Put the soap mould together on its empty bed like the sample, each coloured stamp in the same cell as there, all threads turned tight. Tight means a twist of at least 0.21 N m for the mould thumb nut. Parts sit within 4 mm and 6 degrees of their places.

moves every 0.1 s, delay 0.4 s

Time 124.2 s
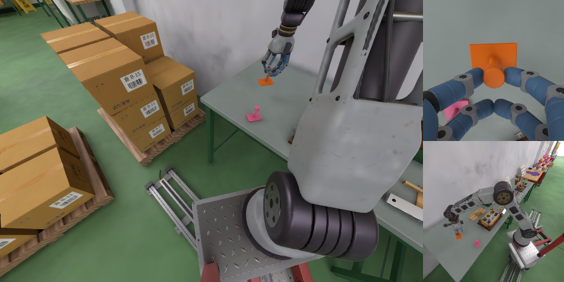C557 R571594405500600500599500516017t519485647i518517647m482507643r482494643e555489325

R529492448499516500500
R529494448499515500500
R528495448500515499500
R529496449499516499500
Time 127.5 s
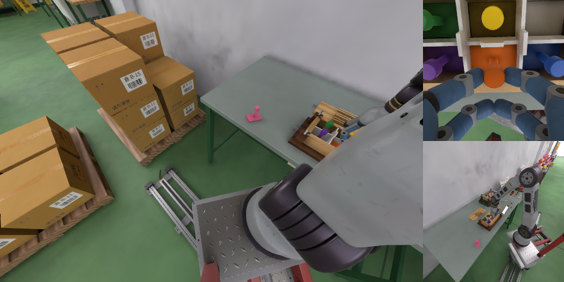C557 R620606317499600499572500430017t519485647i518517647m482507643r482494643e570471280

hold
hold
R500501500t500505498i500492497m500498499r500501499
Rt500501500i500499500m500499500r500501500
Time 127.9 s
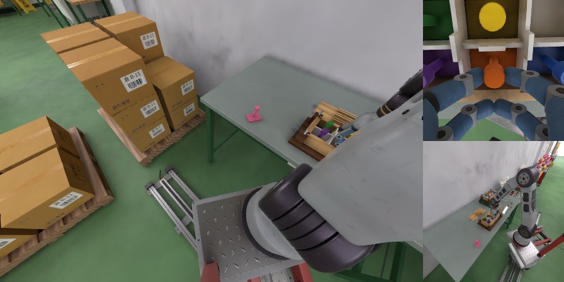C557 R620611317499600499572500430017t519485647i518517647m482507643r482494643e574473283

Rt500499500i500501500m500501500r500499500
hold
Rt500499500i500501500m500502500r500499500
Rt500499500i500501500r500498500
R500499501t500495500i500505500m500506501r500494501
R500497501t500492499i500508499m500513502r500487502
R500492500t500490500i500510500m500517503r500483503
R499487500t500491500i500508500m500516502r500484502
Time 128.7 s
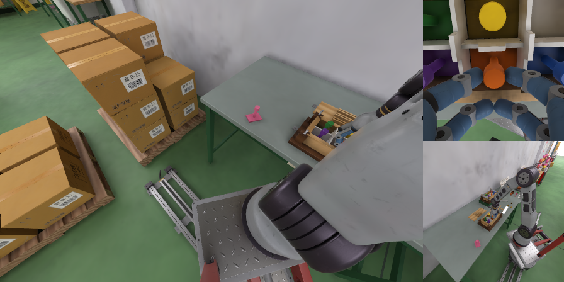C557 R620611317499600499572500430021t519483647i518520647m482508643r482492643e574473283

R494482504500497500500i500504500r500489501
R485479511500494500500m500506501r500494501
R471482521500490500500
R459488530500485500500
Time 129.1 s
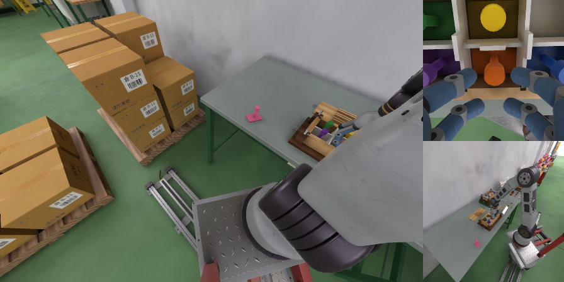C557 R620609317499600499572500430038t519474647i518527647m482521645r482479646e573472282

R452493535500482501500m500501500r500499500
R450495537500481501500
R449498538500481500500
R449500538501481500500
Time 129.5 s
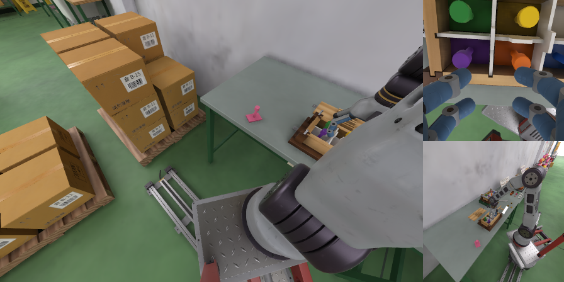C557 R611601324500600499579500439044t519470647i518530647m482529647r482471647e565469279

R449502538501482501500
R449504538501482501500
R449507538500481501500
R450509537500481501500
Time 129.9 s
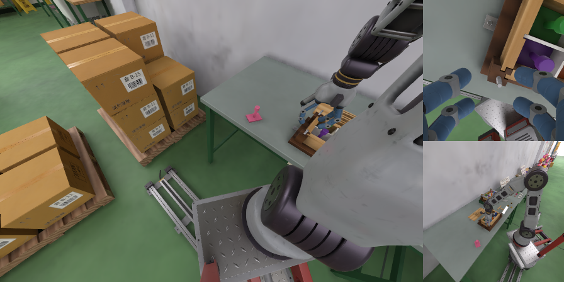C557 R589599339501600499593499464044t519470647i518530647m482530647r482470647e557469282

R456513533500484501500
R463515527501486501500
R476515518501491501500
R488513510501496501500
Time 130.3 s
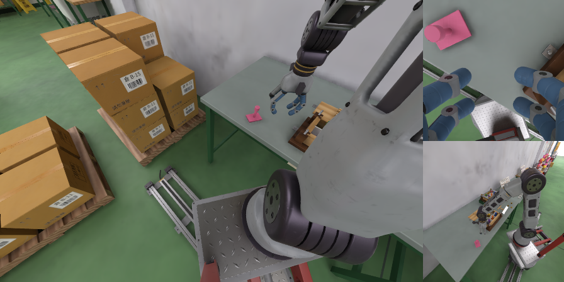C557 R567601355501600499600499491044t519470647i518530647m482530647r482470647e552470290

R496508504
R499503501
hold
hold
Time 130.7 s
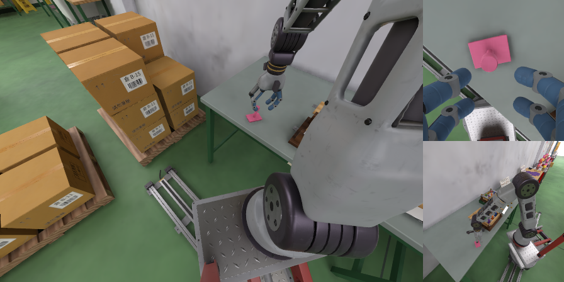C557 R553607365500600499600500508044t519470647i518530647m482530647r482470647e547474301

R501507500t500502500i500498500m500498500r500502500
R501513500t500506500i500495500m500495500r500505500
R500516500t500509500i500491500m500491500r500509500
R500515500500499500500t500511500i500489500m500489500r500511500
R500510500t500511500i500488500m500488500r500512500
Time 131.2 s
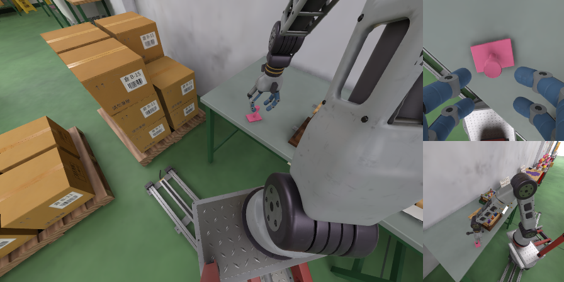C557 R553608366500600500600500509044t519470647i518530647m482530647r482470647e547475303

Rt500503499i500497499m500497499r500503499
Rt500507498i500491497m500492497r500509497
Rt500509496i500487495m500489495r500512495
Rt500510497m500488496r500512496
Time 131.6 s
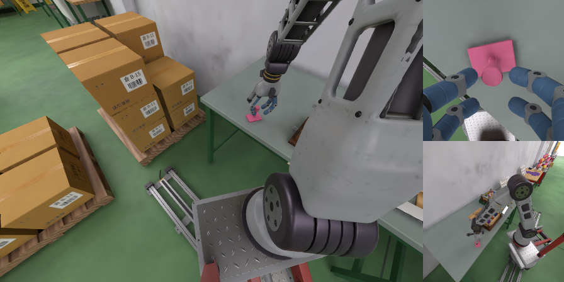C557 R553615366500600499600500510028t519478647i518523647m482522647r482477647e548477308

Ri500487496
R500499500t500509497
R502493500500499500500
R505486498500497500500
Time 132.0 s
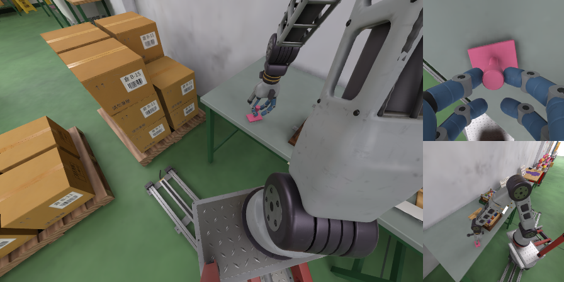C557 R553615366500600499600500510017t519484646i518517646m482510643r482490643e548477309

R513478494500492500500
R523472489500486500500
R536470483500479500500
R545472478500473500500
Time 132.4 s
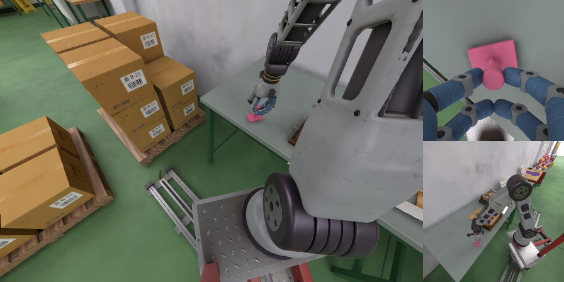C557 R553614366500600499599500510017t519484646i518517646m482507642r482493643e548477308

R550476476499469500500
R552479475499467499500
R553483474499467499500
R554485474499467500500
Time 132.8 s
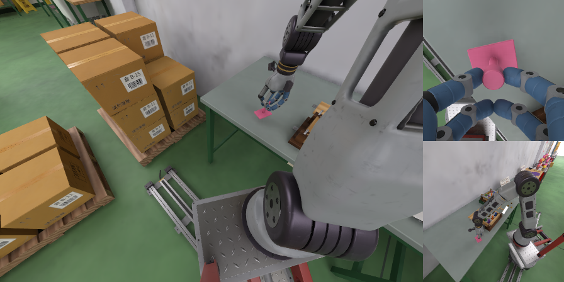C557 R563603361499600500595501531017t519484646i518517646m482507642r482493643e551472297

R555487474500466500500
R555489474500466499500
R555491474499466498500
R555493474499465499500
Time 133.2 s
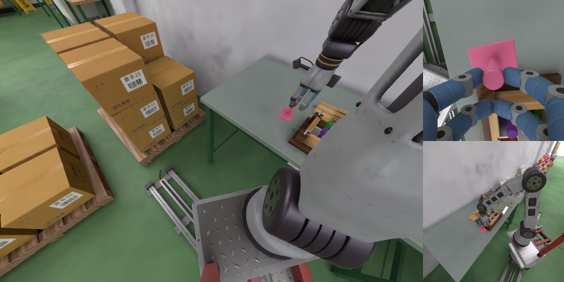C557 R585594350499600499571501571017t519484646i518517646m482507642r482493643e555469286

R555495473499465499500
R556497474499465499500
R556500474500466499500
R554504475500467499500
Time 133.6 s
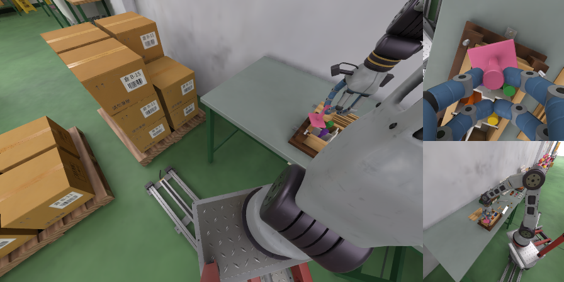C557 R609589339500600499527501596017t519484646i518517646m482507642r482493643e561469281

R546508478499471499500
R536512483499477499500
R523513490500486499500
R511512495500493499500
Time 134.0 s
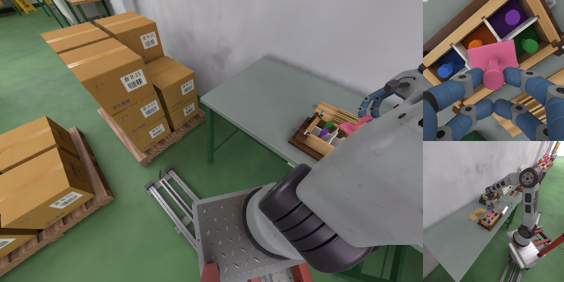C557 R636587326500600500470500595017t519484646i518517646m482507642r482493643e574472280

R504508499
R501503500
hold
hold
